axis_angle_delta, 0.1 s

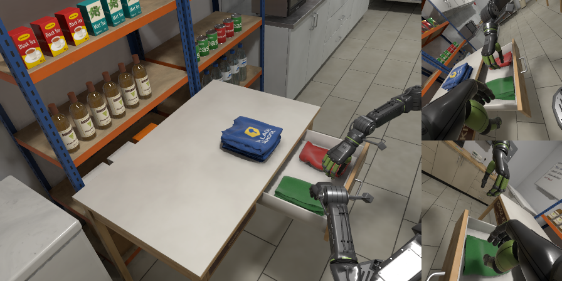R 397 -77 866, 8 16 -98, 38 91 18, 26, tips 15 26 124, 21 67 125, 4 67 125, -12 67 121, -28 70 109. L 370 132 913, 5 -7 -100, -47 88 -9, 40, tips 14 -20 125, 21 -75 125, 4 -74 125, -13 -75 122, -28 -77 110. Base. Camera 206 924 1872, 49 -59 -64, -82 -57 -10

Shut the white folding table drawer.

right position: -0.4 -1.4 0.2; rotation: 0.31 -0.10 -0.95 4.8; gripper: 2.6; thumb: 0.0 0.0 0.0; index: 0.0 0.1 0.0; middle: 0.0 0.0 0.0; ring: 0.0 0.0 0.0; little: -0.1 0.0 0.0
left position: 0.0 0.0 0.0; gripper: 4.0; thumb: 0.0 0.0 0.0; index: 0.0 0.0 0.0; middle: 0.0 0.0 0.0; ring: 0.0 0.0 0.0; little: 0.0 0.0 0.0
base: 0.0 0.0 0.0
